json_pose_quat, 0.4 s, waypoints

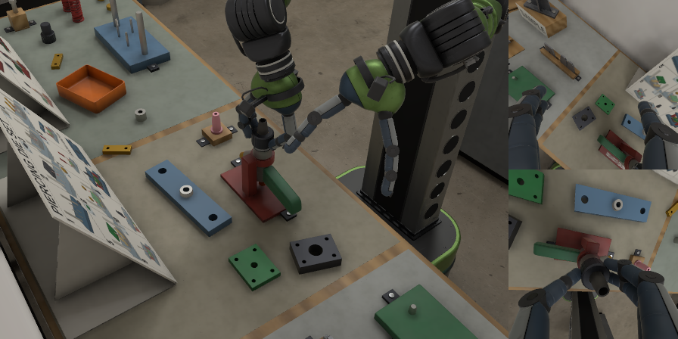R 582 171 140, 7 -22 -97, 27 -93 23, 31, tips 0 -24 144, 12 23 146, -12 25 146. L 612 392 252, 61 20 -77, 51 -84 19, 126, tips 0 75 145, 12 -74 147, -12 -74 147. Base. Camera 1071 818 823, -43 -59 -69, -81 59 0
{"right": {"position": [0.582, 0.171, 0.140], "rotation": [0.115, 0.983, 0.141, 0.021], "gripper": 0.031, "thumb": [0.000, -0.024, 0.144], "index": [0.012, 0.023, 0.146], "middle": [-0.012, 0.025, 0.146]}, "left": {"position": [0.612, 0.392, 0.252], "rotation": [0.000, -0.895, -0.285, -0.342], "gripper": 0.126, "thumb": [0.000, 0.075, 0.145], "index": [0.012, -0.074, 0.147], "middle": [-0.012, -0.074, 0.147]}, "base": [0.000, 0.000, 0.000]}

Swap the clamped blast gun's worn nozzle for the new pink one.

{"right": {"position": [0.579, 0.169, 0.141], "rotation": [0.086, 0.750, 0.652, 0.075], "gripper": 0.016, "thumb": [0.000, -0.001, 0.135], "index": [0.012, 0.004, 0.139], "middle": [-0.012, 0.006, 0.140]}, "left": {"position": [0.612, 0.391, 0.252]}, "base": [0.000, 0.000, -0.001]}
